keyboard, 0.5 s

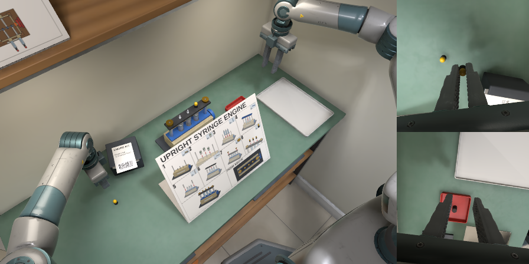R 286 757 829, 0 100 0, 64 0 -77, 38. L -332 883 381, 0 100 1, -65 -1 76, 12. Base. Camera 977, 0 83 56, 100 0 0

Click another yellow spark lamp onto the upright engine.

L> d67 r53 w61 x12
